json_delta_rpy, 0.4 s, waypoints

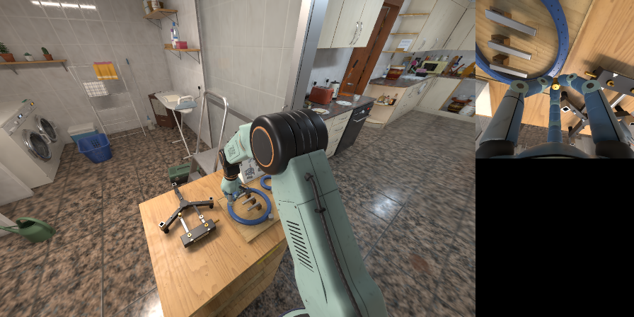R 510 0 108, -1 0 -100, -1 100 0, 9, tips 0 -11 146, 12 7 146, -10 6 146. Base. Camera 50 174 713, 74 -33 -59, -41 -91 0

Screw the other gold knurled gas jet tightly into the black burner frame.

{"arm": {"position": {"x": 5.5, "y": 64.9, "z": 0.0}, "rotation": {"roll": 0.2, "pitch": -0.4, "yaw": 42.1}, "grip": 0.00, "thumb": {"thumb_x": 0.0, "thumb_y": 10.1, "thumb_z": -4.8}, "index": {"index_x": -13.3, "index_y": -8.6, "index_z": -8.0}, "middle": {"middle_x": 11.8, "middle_y": -6.8, "middle_z": -6.4}}, "base": {"forward": -0.2, "left": 0.2, "turn_left": 0.0}}
